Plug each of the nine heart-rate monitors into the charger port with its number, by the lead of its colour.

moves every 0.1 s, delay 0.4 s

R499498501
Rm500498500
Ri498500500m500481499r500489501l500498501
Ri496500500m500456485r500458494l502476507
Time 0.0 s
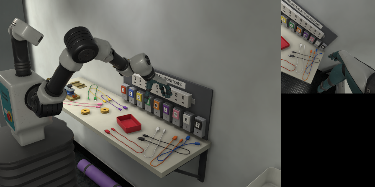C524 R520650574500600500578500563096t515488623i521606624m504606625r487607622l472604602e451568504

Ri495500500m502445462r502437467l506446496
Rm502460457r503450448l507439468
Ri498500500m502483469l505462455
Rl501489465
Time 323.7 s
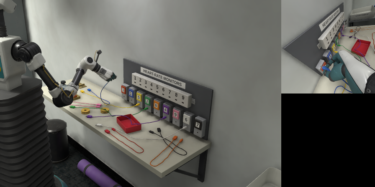C524 R457694747539567563577514438001t517536624i516557624m507545563r489543556l478542551e384697672

R526542481490504503500t502514495i502486494
R529539488493503503500t502517494i503483493
R527532494497502503500t503520492i504480491
R521522498500501502500t503523490i504477489
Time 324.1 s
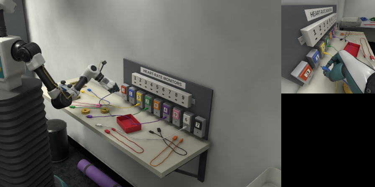C524 R463712734542579544570502428001t517536624i516557625m507545563r489543556l478542551e383698668

R512510500t503526488i505475487
Rt504528487i506472485
Rt503521492i503477490
R498498500t502513496i502486494m500500499
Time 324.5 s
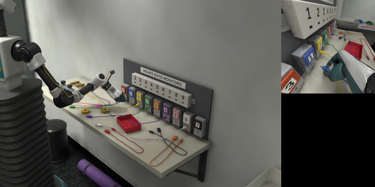C524 R474728729540585535567499426000t517536624i516557625m507545563r489543556l478542551e386696669

Rt501511496i502487495
hold
Ri502488495
R500499501
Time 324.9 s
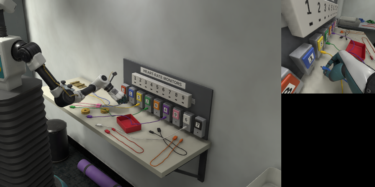C524 R476730729540584536567500426000t517536624i516557625m507545563r489543556l478542551e387696670

hold
hold
hold
R502498507500501500500
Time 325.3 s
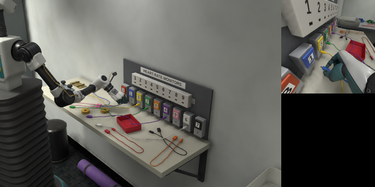C524 R476730729540584536567500426001t517535624i516557624m507545562r489543556l478542551e387696670

R505499513501501499500
R507499516501502499500
R506499513
R504498508
hold
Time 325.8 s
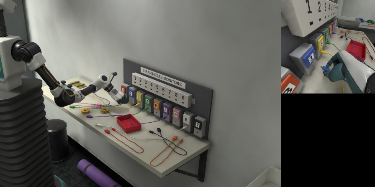C524 R477730730540584536567500426001t517535624i516557624m507545562r489543556l478542551e387696672

hold
hold
hold
hold
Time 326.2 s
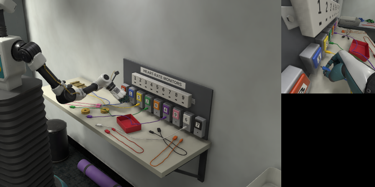C524 R480730735541584535565500424001t517535624i516557624m507545562r489543556l478542551e388695679

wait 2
R500498501
R501497502
R502497504
R503498504
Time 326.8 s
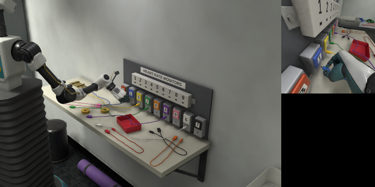C524 R480730735541584536565500424001t517535624i516557624m507545562r489543556l478542551e388695679

R503499504501502500500
R502498504501503500500
R501498503
Rt502516495i502485494m499500501
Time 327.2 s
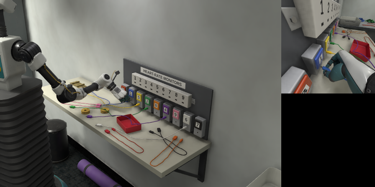C524 R481730736541584536565500424001t517535624i516557624m507545562r489543556l478542551e388695680

R500498502500500499500t503519493i503481492
Rt503522492i504479491
Rt504525490i505476489
Rt504527488i505473487
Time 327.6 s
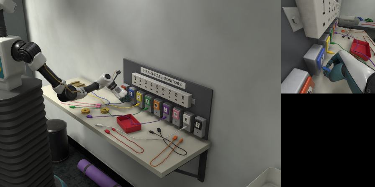C524 R482730737542584535563501422001t516536624i516557624m507545562r489543556l478542551e388694683

Rt505528487i506471485
R500499502500504500500
R501499503501510500500
R501499504500511500500
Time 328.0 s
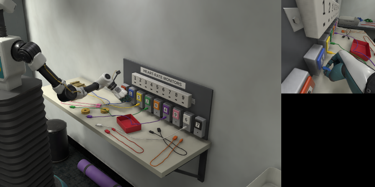C524 R482730737542584535563500422000t516537624i516558625m506545563r489543556l478542551e388694684

R502498504499507501500
R502498504499503501500
R503498504499501501500
R503498504500501500500
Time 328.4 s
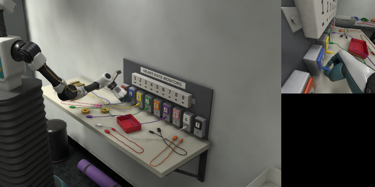C524 R482730738545584532556501417000t515537624i516557625m506545563r489543556l478542551e388693686

hold
hold
hold
R503498504501500499500
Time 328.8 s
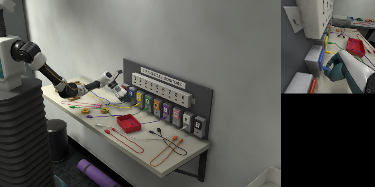C524 R482730738545585528553500415000t514537623i516558625m506545563r489543556l478542551e389692691

R504499504
R505500504502501499500t509527487
R504500505
R503499505501501499500
R503498505
R503498505501500499500
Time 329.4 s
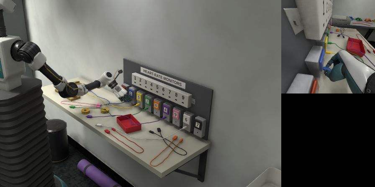C524 R483730738546584528552500414000t513538623i516558625m506545563r489543556l478542551e389691692

hold
hold
R503498503499496501500
R503498501497492502500t511527487
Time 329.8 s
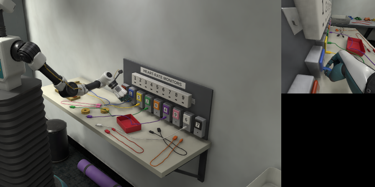C524 R483730738547584528550501413000t513538623i516558625m506545563r489543556l478542551e389691692

R502498499497490503500
R501498498497491503500
R501498499498494502500
hold
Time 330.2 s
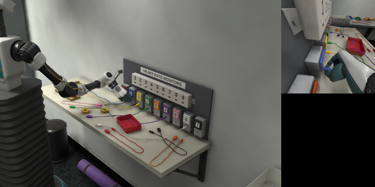C524 R483730738547584528550501414000t513538623i516558625m506545563r489543556l478542551e389691692

hold
Rt506522491i504479490
Rt502508498i501492498
Rt500499500i500501500
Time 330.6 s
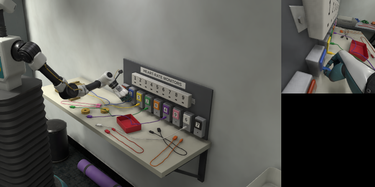C524 R483730737539587530561500421000t516537624i516557624m506545563r489543556l478542551e390692688

Rt500497500i499503500
Rt501496500i500504500
hold
Ri500501500
Rt500498500i500501500m500498503r500498504l501498502
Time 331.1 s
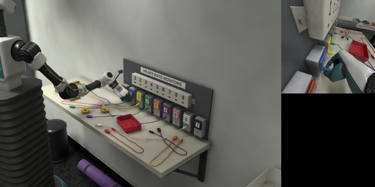C524 R483730737539587530561500421002t515535624i516559625m506545563r489543556l478542551e390692688

R497498499i499501500m500499504r500499504l500499502
R495499497501499499500t499498500i499502500m500499507r500498507l500499504
R492500495502499498500r500500504l500499503
R491500493502498497500m500500503r500500503l501498505
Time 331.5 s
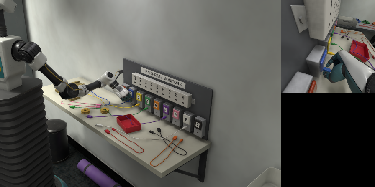C524 R483730738539587530561500421007t516532624i516561625m506545563r489543556l478542551e390692688

R490500493502498497500m500500502r500500502
Rm500500502r500500502l501499503
R496499499m500500502
Rm500500502r500499501l500500501
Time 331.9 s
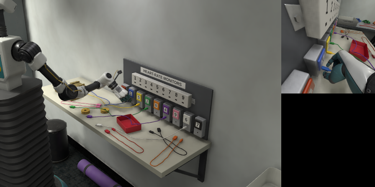C524 R482730736540586532562500422009t515530624i515564625m506544570r490541562l478540555e389693685

Rm500500502l500500501
Rm500500502r500499501
Rt500504500i500497500
hold
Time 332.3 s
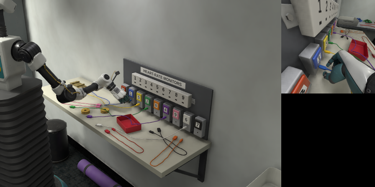C524 R480731735541585533563500423009t515530624i515564625m506543572r490541565l479539559e388695681

Ri500496500
Rt500503500i500496500
Rt500503500
Ri500500501
Rt500503500i500501500
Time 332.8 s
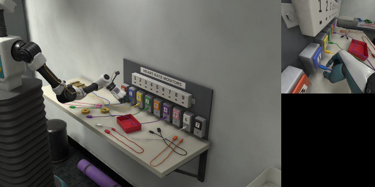C524 R480731735541585533563500423005t515532624i515562625m506543574r490540566l478539559e388695681

Rt500503499i501495498
Rt501511496i502487495m500500498r500500498l501501498
Rt501513495i502485495m500500497r500500497
Rm500500497l501501497
Rm500500497r500500497
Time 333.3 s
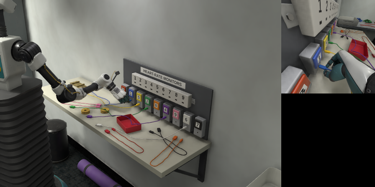C524 R480731735541585533563500423002t515535624i515560626m506543574r490540566l478539559e387695681

Rt502512496m500500497r500500497l500500498
Rm500500497l500500498
Rm500500497r500501497l500500498
R499498500501500499500
R499500502503504497500m500500497r500501497l500501498
R498501503505507494500
R499500504503506496500t502514495i502487495m500500497r500501498l500501498
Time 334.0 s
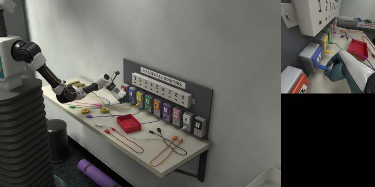C524 R480731735541585533563500423000t515537623i516557625m507544568r490540560l479540555e387695681

R501498504500502500500t503517494i503483493m500501498l500501498
R503496505498500503500t504519492i504480491m500501498r500501499
R504496505498500503500t505522490i505476489r500501499
R504496505498500503500t506524489i504473487
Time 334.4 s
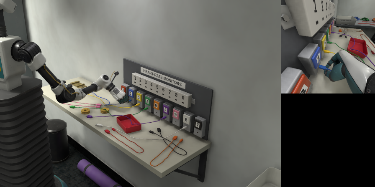C524 R479731735546582534560500420000t514537623i516557625m507544565r490541558l478541553e386695682

R505496506t505527487i504470484
R504497507499501501500
R504496508500502500500
R504497509
